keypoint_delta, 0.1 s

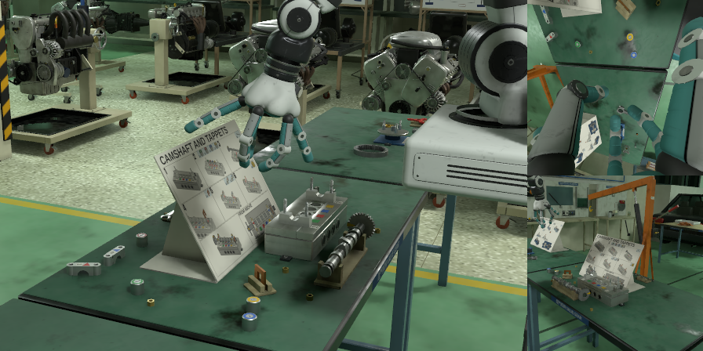R -11 335 1234, -28 96 1, 21 8 -97, 41, tips 0 -29 147, 113 -37 129, 17 23 146, -17 23 146, -113 -37 129. Base. Camera 674, 1 29 96, 100 -3 0

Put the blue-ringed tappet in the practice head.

R500519499499499505501500496i500500499m500500500r500500500l500500499
